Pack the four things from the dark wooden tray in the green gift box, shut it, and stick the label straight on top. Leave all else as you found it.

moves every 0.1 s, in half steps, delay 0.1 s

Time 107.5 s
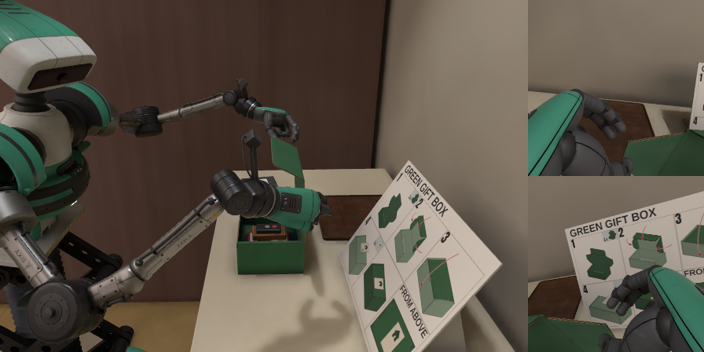C523 R517598441516558580598500480030t515524624i523569625m506569625r490540566l479539560e412616387 L512598547525563427404509475030t515475624i524431626m506431625r490460566l479461560e394596595

hold
hold
L496500500500498500500
hold
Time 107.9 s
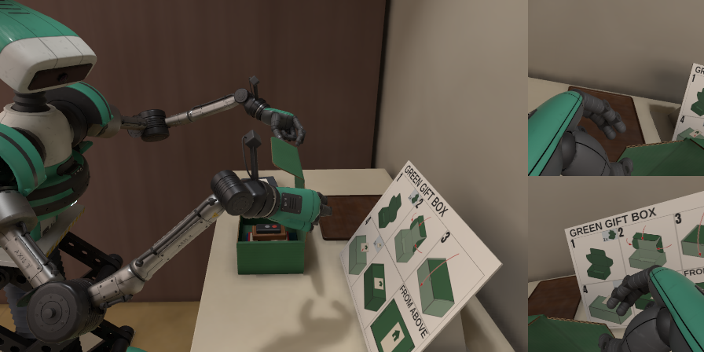C523 R517598441516558580598500480030t515524624i523569625m506569625r490540566l479539560e412616387 L515599547517557420402500479030t515475624i524431626m506431625r490460566l479461560e399598592

Li500502500m500501500
R497508508t500504500i500497500m500496500 L498508492t500496500i500506500m500505500
R499516521502500499500 L499516480
R500524531i500496500m500496500 L499522471i500506500m500505500
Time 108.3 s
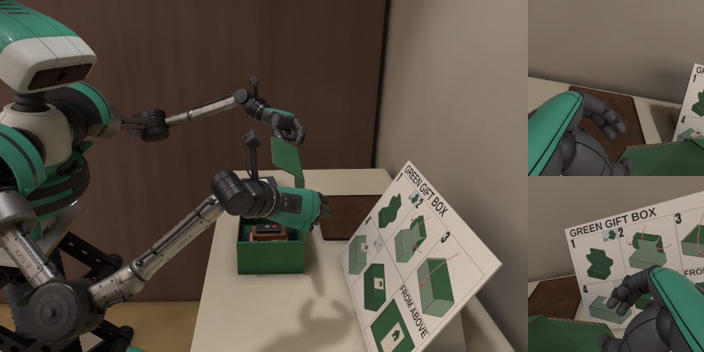C523 R517599441516558580598500480029t515525624i523569625m506568625r490540566l479539560e412616387 L515600546517557420402500479027t515475624i524433626m506432625r490460566l479461560e399598591

R502526532501500497500t500503500i500496500m500496500 L503524470501500497500t500497500i500506500m500505500
R501524533t500503500m500496500 L503524470t500497500i500506500m500505500
R500524531i500496500m500496500 L501524470499498498500t500497501i500506500m500505500
R499516521t500503500i500496500m500496500 L499516480t500496501i500506500m500505500
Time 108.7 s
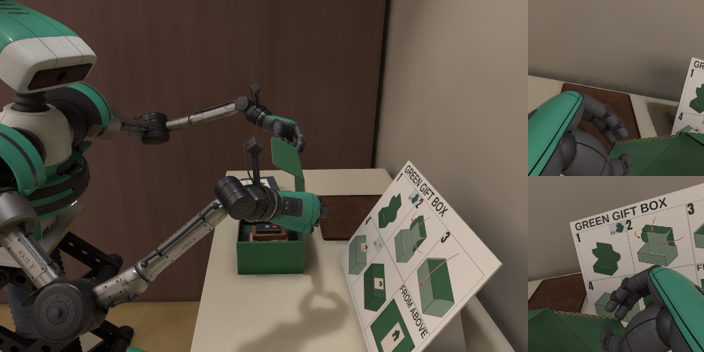C523 R518604449517557580598499480018t515530624i523564625m506562625r490540566l479539560e412620391 L516605539518558420402501479014t515470624i524442626m506439625r490460566l479461560e400601589

Rt500503500i500496500m500496500 Lt500496500i500507500m500505500
Rt500503500i500496500m500496500 Lt500494500m500505500
Rt500503500i500496500m500496500 L496500500t500493500i499504499m500506500
Rt500503500i500496500m500496500 Lt500494500
